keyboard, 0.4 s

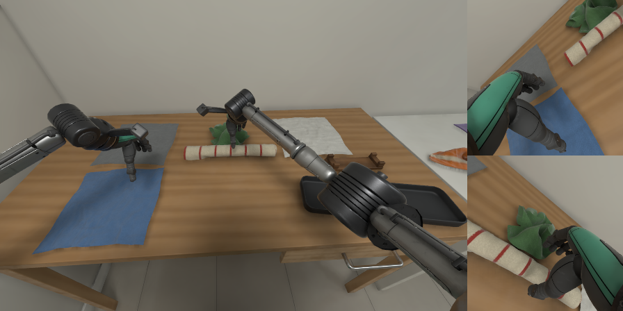R -3 427 558, 0 100 4, -4 -4 100, 72, tips 15 3 125, 21 90 126, 4 90 125, -12 90 122, -27 91 108. L -271 388 387, -1 100 -1, 0 -1 -100, 96, tips 16 13 123, 21 -106 124, 4 -107 125, -13 -107 122, -28 -104 102. Base. Head 0 40. Camera 1385, 0 68 73, 100 0 0

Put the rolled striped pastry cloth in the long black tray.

R> a9 f15 w6 i2 x7 thumb 0 7 0 index 0 -4 0 middle 1 -5 -1
